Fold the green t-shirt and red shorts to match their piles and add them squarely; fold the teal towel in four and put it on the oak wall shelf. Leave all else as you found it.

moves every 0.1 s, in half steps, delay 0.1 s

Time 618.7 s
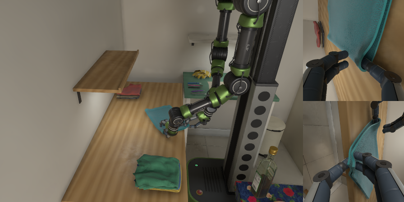C531 R557721543416554502446416502001t500490647i512508648m488507647e613623607 L518716527467556576522583449017t500518645i512483646m488485647e604623497

L504504496t500495500i500505500m500506500
L504504498t500495500i500505500m500506500
L504504498t500495500i500505500m500506500
L502504498t500495500i500505500m500506500
L502502498t500495500i500505500m500506499
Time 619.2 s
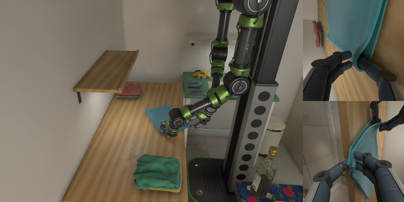C531 R557721543416554502446416502001t500490647i512508648m488507647e613623607 L518717527468556576522583449003t500511646i512490647m488493647e604623497

Lt500494500i500505500m500507499
Lt500498500i500506500
Lt500498499i500507499m500504498
Li500508499
Lt500490496i500506497m500509496
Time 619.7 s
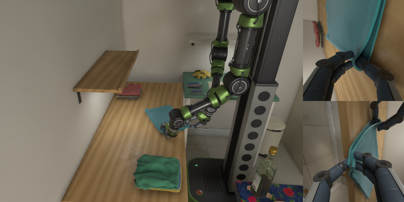C531 R557721543416554502446416502001t500490647i512508648m488507647e613623607 L518717526468556576522583448001t500512647i512494648m488494648e604623497

Lt500481491i500513493m500515493
Lt500473485i500519489m500522489
Lt500472484i500521488m500523488
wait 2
R500488506500502502500 L500490506502502502500i500520489
R495474514 L497480512504502502500
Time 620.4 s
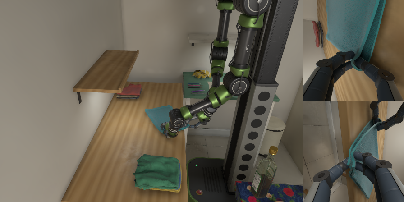C531 R557720543415553503447415502001t500490647i512508648m488507647e613623607 L518717527468555577521583449000t500510646i512494647m488495648e604623497

R490456523500502504500 L493468520506502502500
R488446529500502504500 L490458523506502502500
R486440533500502506500 L490454525508504503500
R485438535502502506500 L488450525508504503500
R483438535502502506500 L488448525508504503500
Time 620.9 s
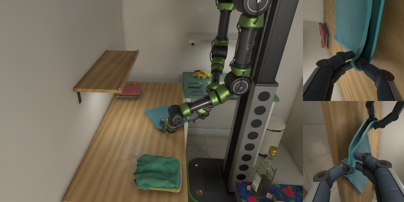C531 R554710548414551504449414503001t500490647i512508648m488507647e616622617 L516709531468552579519586452000t500509646i512494647m488495648e605623497

R484438533501502508500 L486446523508502505500
R484438533501500508500 L488444523510502505500
R483440535501500510500 L486444523510500505500
R481440535499500512500 L486442525510500503500
R479440537499500512500 L484440525510498505500
